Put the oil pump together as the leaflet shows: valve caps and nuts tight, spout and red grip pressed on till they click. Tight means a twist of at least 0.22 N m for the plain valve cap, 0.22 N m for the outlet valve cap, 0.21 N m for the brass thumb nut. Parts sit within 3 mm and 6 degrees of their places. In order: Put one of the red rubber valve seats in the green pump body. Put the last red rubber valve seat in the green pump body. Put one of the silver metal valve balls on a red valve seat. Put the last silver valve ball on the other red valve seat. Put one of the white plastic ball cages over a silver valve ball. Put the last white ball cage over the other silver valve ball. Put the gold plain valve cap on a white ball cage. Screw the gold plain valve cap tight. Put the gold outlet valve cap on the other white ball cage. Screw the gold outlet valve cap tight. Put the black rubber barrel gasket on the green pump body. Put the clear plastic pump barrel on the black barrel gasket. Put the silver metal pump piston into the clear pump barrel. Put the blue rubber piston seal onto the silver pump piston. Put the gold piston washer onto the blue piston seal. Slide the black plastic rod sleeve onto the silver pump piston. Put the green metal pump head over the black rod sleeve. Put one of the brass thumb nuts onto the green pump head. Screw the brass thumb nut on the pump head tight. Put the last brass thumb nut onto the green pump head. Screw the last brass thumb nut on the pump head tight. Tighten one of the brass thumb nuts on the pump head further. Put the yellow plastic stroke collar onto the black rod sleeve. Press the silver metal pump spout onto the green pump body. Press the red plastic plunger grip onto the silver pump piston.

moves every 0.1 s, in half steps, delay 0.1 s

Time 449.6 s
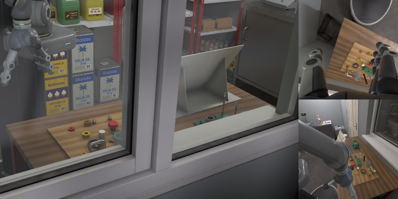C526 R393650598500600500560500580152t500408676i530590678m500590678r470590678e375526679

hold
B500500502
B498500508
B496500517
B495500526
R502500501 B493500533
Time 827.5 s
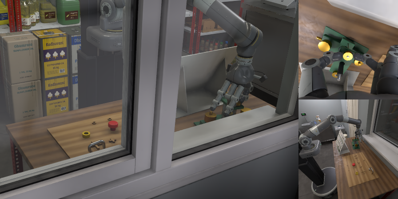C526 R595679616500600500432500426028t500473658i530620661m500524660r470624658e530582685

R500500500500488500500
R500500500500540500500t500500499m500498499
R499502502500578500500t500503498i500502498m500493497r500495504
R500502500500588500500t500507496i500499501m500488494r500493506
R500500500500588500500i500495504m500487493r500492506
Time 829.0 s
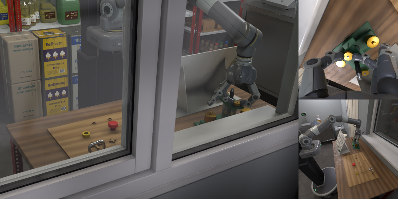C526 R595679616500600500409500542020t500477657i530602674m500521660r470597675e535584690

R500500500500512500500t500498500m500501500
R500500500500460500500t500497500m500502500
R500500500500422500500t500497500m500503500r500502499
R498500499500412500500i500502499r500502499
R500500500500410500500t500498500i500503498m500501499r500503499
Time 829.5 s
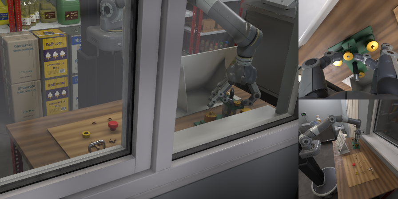C526 R595679616500600500400500504028t500474657i530604673m500524660r470604671e534583689

R500500500500410500500r500502499
R500498500500412500500i500507495r500506496
R500498500500412500500i500512492m500501500r500511492
R498500499500432500500i500510493r500514490
R500500500501468498500i500515489r500512491
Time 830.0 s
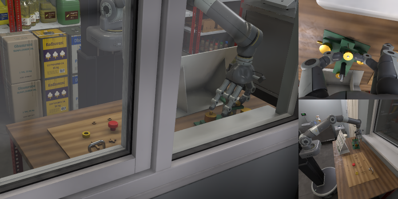C526 R595679616500600500428500431029t500473657i530611668m500525659r470616664e531582686

Rr500508494
Ri500507494r500505496
Ri500505496
R498502499500490500500t500505501i500506494m500496501r500501499
R498500499500470500500
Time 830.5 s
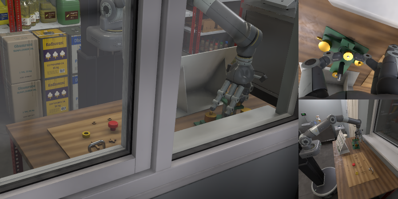C526 R595679616500600500432500426029t500473658i530619662m500525660r470624658e530582686

R500500500500488500500m500495500
R500500500500540500500t500498500m500495500
R498500499500578500500t500501498m500497498
R500500500500588500500t500504497i500502498m500492496r500495504
R501500503500588500500t500509495i500498501m500488493r500493506
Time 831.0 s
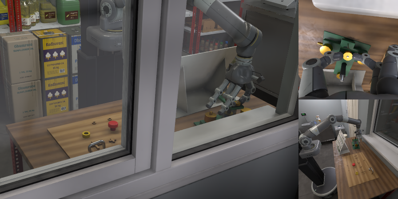C526 R595679616500600500409500458023t500475658i530619662m500521660r470624658e532582687

R500500500500590500500t500509496i500495504m500487493r500493506
R500498500500590500500t500509496i500495504m500486493r500492506
R500498500500588500500i500496503m500486494r500492506e508504507
R500498500500568500500i500497502r500492506
R500498500500532500500r500492505
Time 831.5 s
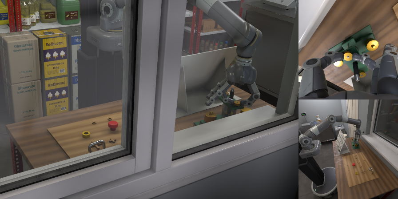C526 R595679616500600500407500536021t500476657i530610669m500520660r470612667e534583690

Ri500498501r500492505
Ri500498501r500493504
Ri500497502r500493504
R500498500500510500500t500504498i500499500m500493497r500498501
R500498500500530500500t500499500i500501499m500499500r500503498
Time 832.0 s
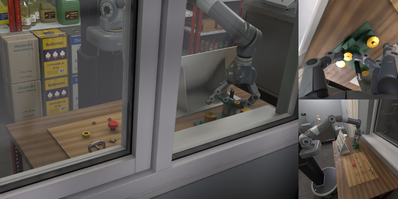C526 R595679616500600500409500541021t500476657i530606671m500520660r470602673e535584690

R500498500500512500500t500498500m500501500
R500500500500462500500t500497500m500502500
R500500500500424500500t500497500m500502500
R499500497500412500500t500498500
R500500500500410500500t500499500
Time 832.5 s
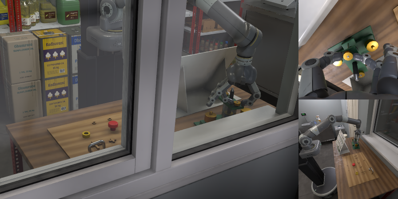C526 R595679616500600500400500504027t500473657i530608670m500524660r470606671e533583689

R500500500500410500500m500501499
R500500500500410500500
R500500500500412500500i500508495r500509494
R498500499500432500500i500512491m500501500r500513491
R500500500500468500500i500512490r500514490
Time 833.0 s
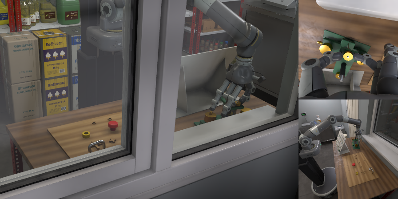C526 R595679616500600500428500431029t500473657i530615665m500525660r470613666e530582686

Ri500506495r500510492
Rr500506495
Rr500504497
R497500501500490500500t500505501i500507494m500496501r500503498
R499500502500470500500
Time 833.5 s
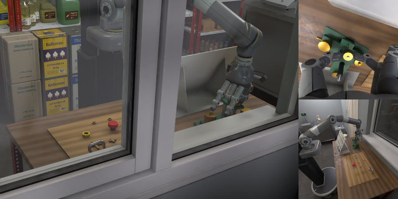C526 R595679616500600500432500426028t500473657i530620661m500524660r470625657e530582685

R500500500500488500500m500495500
R498500499500540500500t500500499m500497498
R498500499500576500500t500503497i500497502m500492495r500498502
R500500500500588500500t500507495i500493506m500487493r500494505
R500500500500590500500t500509495i500492506m500487493r500491508
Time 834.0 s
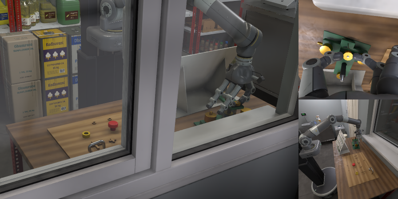C526 R595679616500600500409500458023t500475657i530621660m500521659r470622660e532583687

R500498500500590500500t500509496i500492506m500486494r500491507
R500498500500588500500i500492506r500492506
R500498500500588500500i500492505r500494505
R500498500500568500500i500492505r500497502
R500498500500532500500i500492505
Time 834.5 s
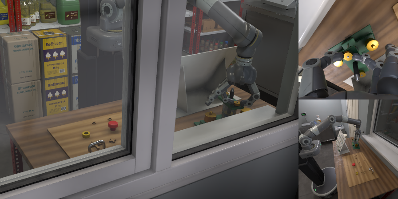C526 R595679616500600500406500535022t500476657i530609669m500521660r470608670e535584690

Ri500492505r500498501
Ri500492505
Ri500492504r500497501
R500498500500510500500t500504498i500499501m500493497r500499500
R500498500500530500500t500499500i500505497m500499500r500502499
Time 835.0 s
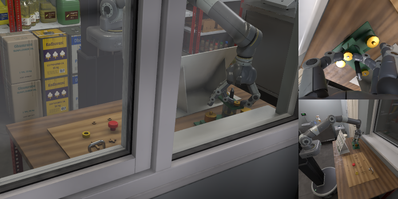C526 R595679616500600500408500539022t500476657i530599675m500521660r470605671e535584690

R500498500500512500500t500498500m500501500r500502499
R500500500500460500500t500497500m500502500r500502499
R501500498500424500500
R500500500500412500500
R500500500500410500500i500504498m500501500r500503498
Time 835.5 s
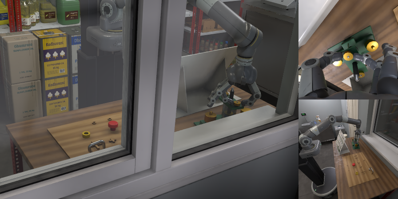C526 R595679616500600500400500503028t500473657i530604671m500524660r470607670e534584689

R500500500500412500500i500511493m500501500r500510493
R498498499500412500500i500512492r500510493
R500498500500412500500i500510493r500509493
R500500500500432500500i500508493r500507494
R500502500501468498500i500507494r500506495
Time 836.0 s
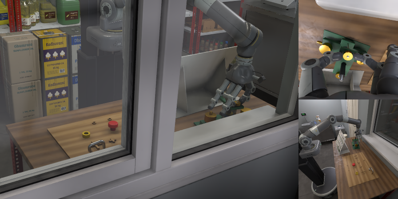C526 R595679616500600500428500431029t500472657i530618663m500525660r470619662e531583686

Ri500506495r500505496
R499500502500500500500r500503497
Ri500502498
R500500500500490500500t500505501i500501499m500495500r500501499
R498498499500470500500
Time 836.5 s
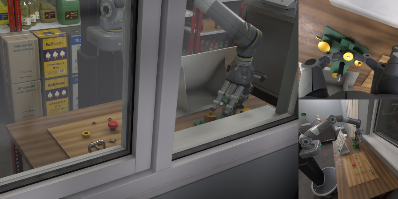C526 R595679616500600500432500426028t500473658i530624657m500524660r470620661e531582686

R498498499500488500500t500505500m500495500e492500491
R500500500500540500500t500500499m500498499
R500500500500578500500t500503497i500495504m500492495r500499500
R500500500500588500500t500507496i500493506m500488493r500495504
R500500500500590500500t500508496i500493506m500486493r500492506
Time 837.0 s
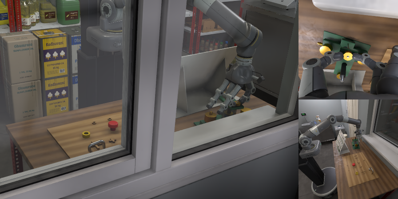C526 R595679616500600500409500458021t500476657i530621660m500520659r470618663e531583687

R500498500500590500500t500508497i500492506r500493505
R500498500500588500500t500508497i500492506r500495503
R502498501500588500500i500492506m500487494r500499501
R500498500500568500500i500492505r500501499
R500498500500532500500i500492505m500486494
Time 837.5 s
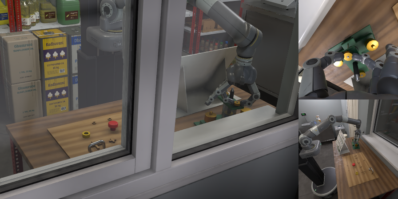C526 R595679616500600500407500536020t500477657i530610668m500520659r470606671e535584690

Ri500492505
Ri500492505
Rt500508496i500492504
R500500500500510500500t500504498i500498501m500493497r500503498
R500500500500530500500t500499500i500505497m500499500r500501500
